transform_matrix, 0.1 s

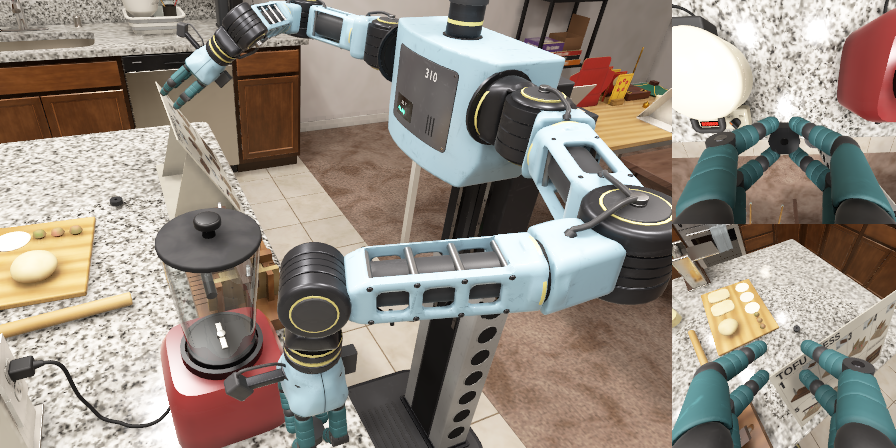R 518 -337 361, 62 -38 -68, -53 -85 0, 34, tips 18 -25 131, 19 25 131, -19 25 131, -19 -25 131. L 473 419 206, 0 0 -100, -2 -100 0, 9, tips 19 12 130, 19 -13 130, -19 -11 130, -19 13 130. Base. Camera 591 735 729, -33 -76 -56, -93 37 5
right matrix: 0.578 -0.525 0.624 0.518 -0.359 -0.851 -0.383 -0.337 0.733 -0.003 -0.681 0.361; gripper: 0.034; thumb: 0.018 -0.025 0.131; index: 0.019 0.025 0.131; middle: -0.019 0.025 0.131; ring: -0.019 -0.025 0.131
left matrix: 1.000 -0.017 -0.002 0.473 -0.017 -1.000 0.002 0.419 -0.003 -0.002 -1.000 0.206; gripper: 0.009; thumb: 0.019 0.012 0.130; index: 0.019 -0.013 0.130; middle: -0.019 -0.011 0.130; ring: -0.019 0.013 0.130
base: 0.000 0.000 0.000

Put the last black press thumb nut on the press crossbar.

right matrix: 0.578 -0.525 0.625 0.519 -0.359 -0.851 -0.383 -0.335 0.733 -0.003 -0.681 0.361
left matrix: 1.000 -0.017 -0.002 0.473 -0.017 -1.000 0.002 0.421 -0.002 -0.002 -1.000 0.205; gripper: 0.000; thumb: 0.019 0.010 0.130; index: 0.019 -0.008 0.128; middle: -0.019 -0.007 0.128; ring: -0.019 0.008 0.128
base: -0.003 -0.008 0.018
